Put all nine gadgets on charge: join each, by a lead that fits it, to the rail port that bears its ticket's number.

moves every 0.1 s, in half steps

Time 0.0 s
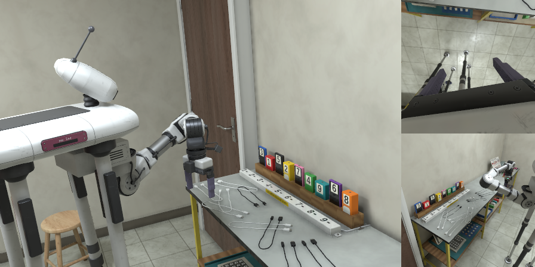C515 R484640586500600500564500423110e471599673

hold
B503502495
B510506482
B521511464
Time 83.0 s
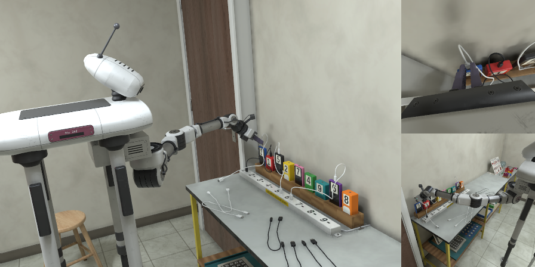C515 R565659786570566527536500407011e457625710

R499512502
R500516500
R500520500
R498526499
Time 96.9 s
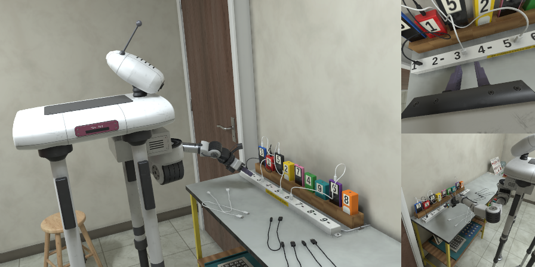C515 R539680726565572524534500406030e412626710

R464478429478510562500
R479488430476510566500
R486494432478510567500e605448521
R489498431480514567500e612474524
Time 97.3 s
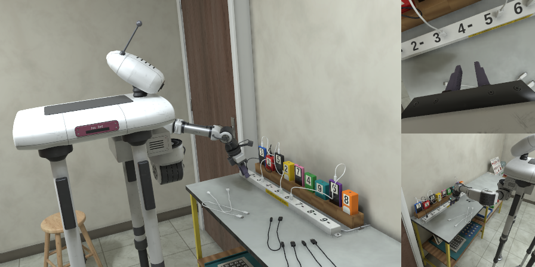C515 R534678712528596509528500404030e428604712

R489498429483518566500e618496524
R488496427485524565500e624504519
R487498422488530563500
R487498418494538557500
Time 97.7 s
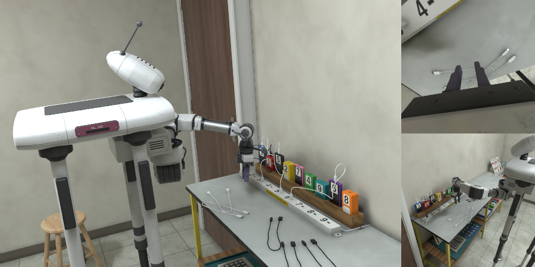C515 R532677698485599498511500401030e451604716

R487496416499548550500
R487496418502554539500
R486496420505560529500e586486480
R485500422506564521500e574484478
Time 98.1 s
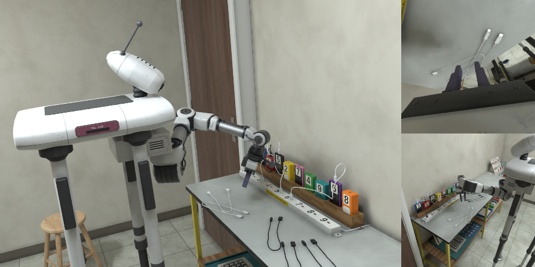C515 R529677682462592512472501404030e471601713

R487506422507566517500e573490477
R489528429506564514500e574506478
R491556438507556511500e576522479
R493576456506540508500e568536484
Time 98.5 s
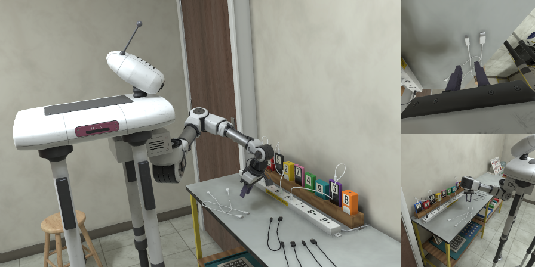C515 R527684668463587532435500424030e486602709

R497582476503520503500e546544496
R500570494e525540500
R500550500
R500526500
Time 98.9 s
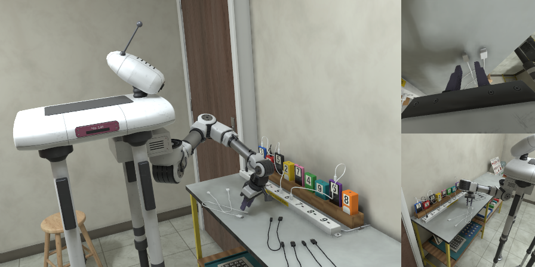C515 R527696667464586535431500428030e494610708

R501510498
R500502500
hold
hold
R501510503
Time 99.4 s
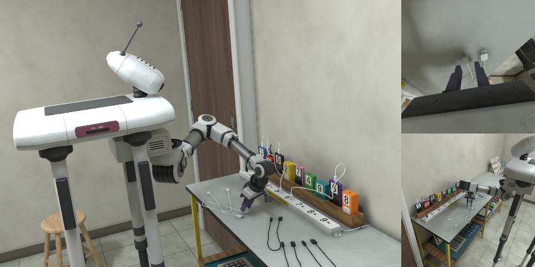C515 R527697667464587535431500427030e494611708

R501520504
R501526504
R500524500500500500470
R500516500
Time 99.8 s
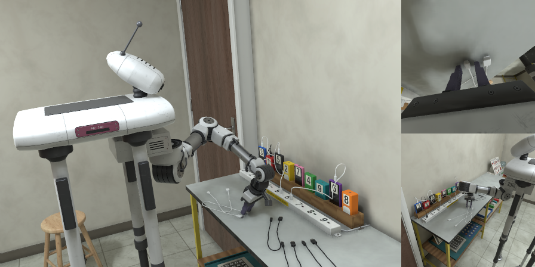C515 R527702667464587534431500427030e494613708

hold
hold
hold
hold
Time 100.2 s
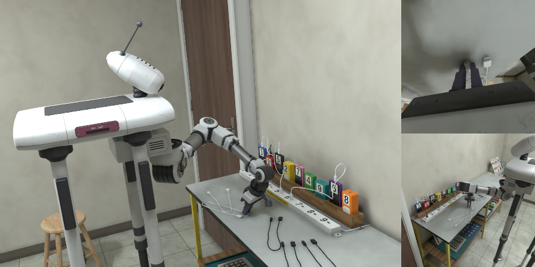C515 R527702667464587534431500427012e495614708

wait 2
R500498500
R500482500
R499462502500498500500
R494434511500484500500e469456505
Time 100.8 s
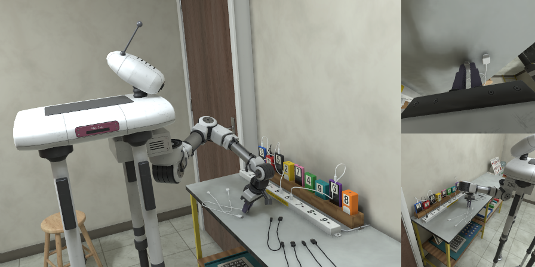C515 R527699667464587534432500427011e494612709

R489416522500468500500e453448508
R484424537500448500500e439456514
R481444546499436502500e431472520
R479462552497430501500e429482517
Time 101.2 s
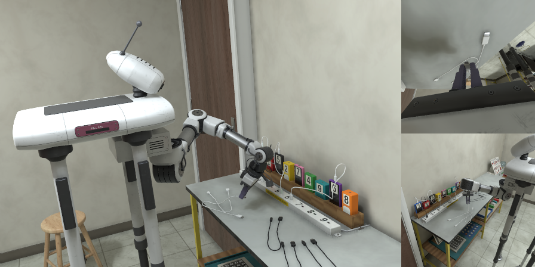C515 R524684674455587521458500409011e482604711

R477470551499430502500e432486516
R475478551500430500500e431490513
R476482553500430500500e431492511
R475488557500430500500e427494510
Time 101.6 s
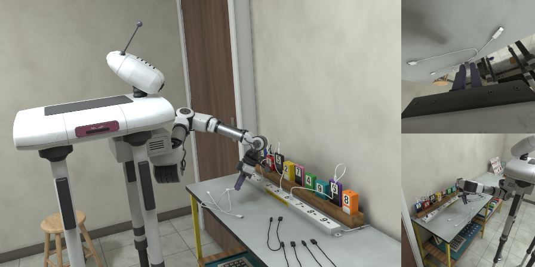C515 R519679684450587497506500400011e468601714

R475492559500430500500e428498508
R475500559500430500500e431500505
R474506561500432500500e432504503
R471512564499432502500e430508502
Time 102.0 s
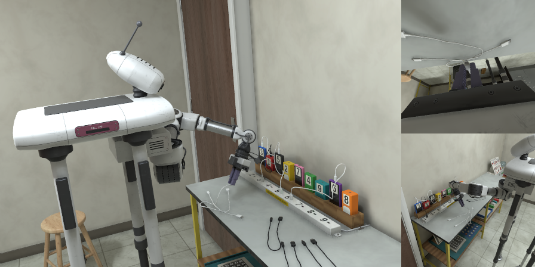C515 R515679694456587476547500412011e453601715

R470518566500430500500e430512501
R470524568500430500500e433514499
R470528568500430500500e434518497
R471530570500430500500e438522497
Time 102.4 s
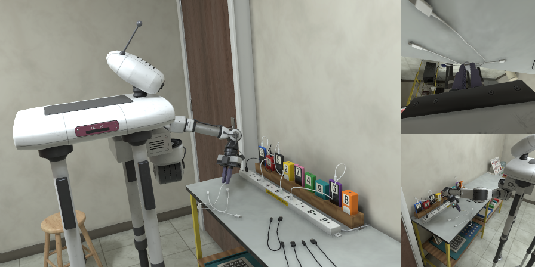C515 R508683709475587457586500450011e440604715

R472534573500430500500e443520494
R475544576500432500500e453528497
R480552575500436500500e462536500
R487556567500444500500e472536501
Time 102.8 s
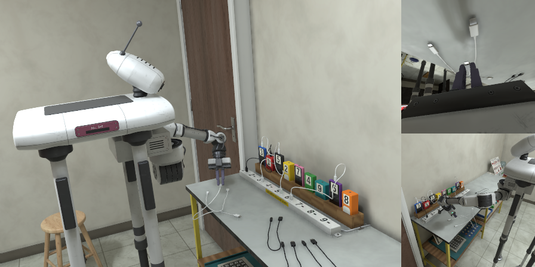C515 R503692723497586450600500495011e430610714

R491554554500456500500
R496546532502476501500
R498534512
R500518500
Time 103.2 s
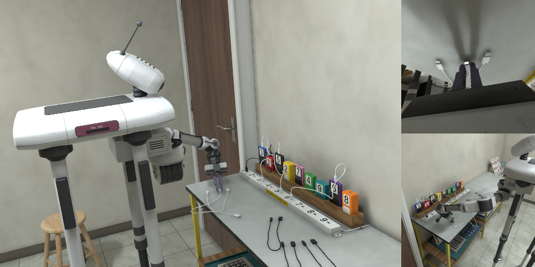C515 R502701731508587450599500516011e428616715

hold
hold
R500498500501500498514
hold
R500500500
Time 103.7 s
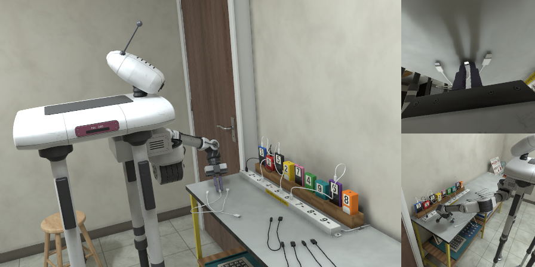C515 R502701731508587451599499515011e427616715

hold
hold
hold
R499496502
R499484508
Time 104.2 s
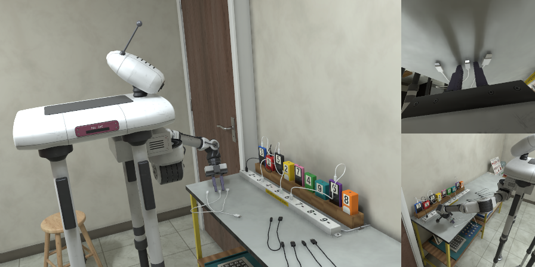C515 R502701731508587451599499515025e427616715

R498466520
R495436536e508470496
R492408544502500501500e509454492
R496390530510500501500e494446486
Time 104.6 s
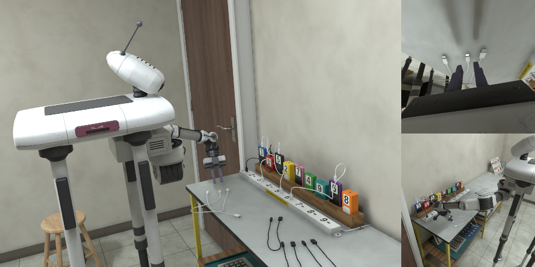C515 R501690737508587451599500516025e428611714

R499388504518500504500e471460480
R502408475524500504500e457472478
R505434459526500504500e457482478
R506460462520500504500e471494486
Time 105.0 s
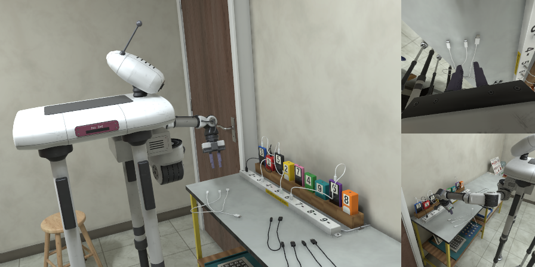C515 R501671734506594465599500515025e421604710

R504476474512500502500e482500492
Re492502498
R501498496
hold
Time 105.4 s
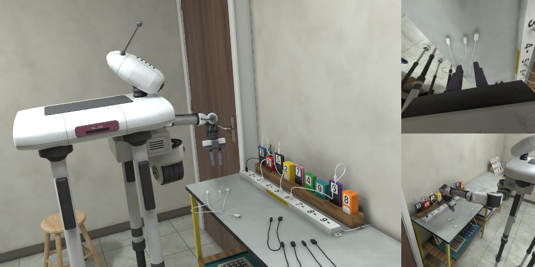C515 R502668731505595471599500515025e419604708

R500500500500500500500
R500500500
B496498500
B487494500
B473487500
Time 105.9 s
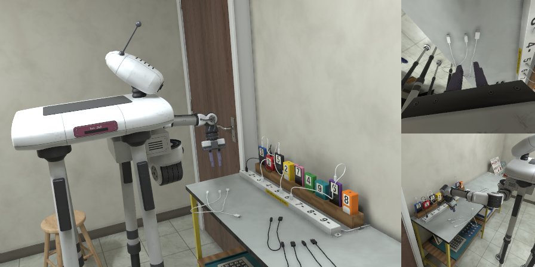C515 R500668729505595471599500515025e417604707

B460480500
B450474500
B446471499
B445471499
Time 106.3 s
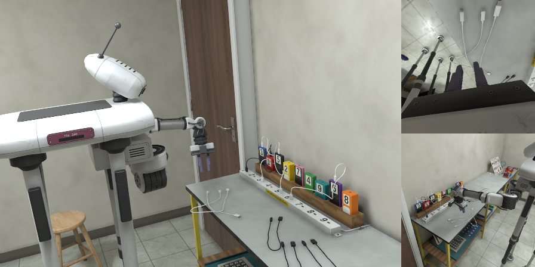C515 R485668712505596471599500515025e404604692

B449474500
B457479500
B469485500
B484491500
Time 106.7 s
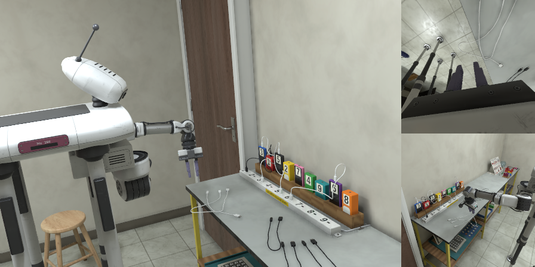C515 R472668698505596471599499515025e390604677

hold
hold
hold
hold
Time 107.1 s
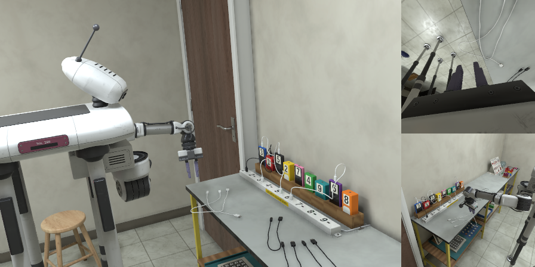C515 R473668698505596471599500515025e390604676

hold
hold
R500500500500502500500
R502500501500508500500
R505502504500520500500
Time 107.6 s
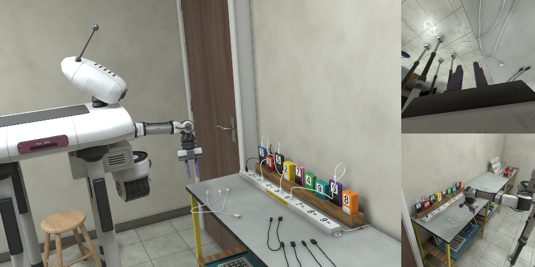C515 R472668698504596471599500513025e390604676

R510502508500536500500
R513504511499552502500
R515502511499562502500e550510520
R515504511497568501500e551508519
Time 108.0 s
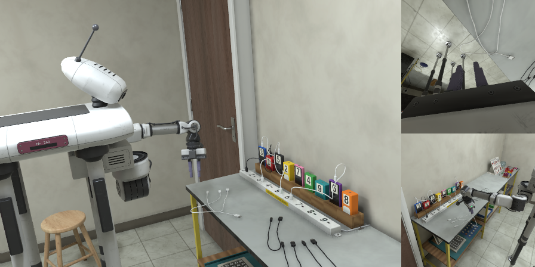C515 R475669700494595470598500481025e397607679

R515504513500568500500e548508515
R515504513500568500500e546512515
R515504513499566502500e542510512
R515502513499568502500e543504510
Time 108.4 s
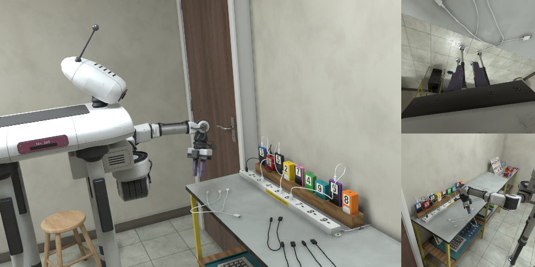C515 R478669703481595475579500438025e407609682

R514504515499568502500e538500506
R517504514500568500503
R517502514500566500500
R517502514500566500500
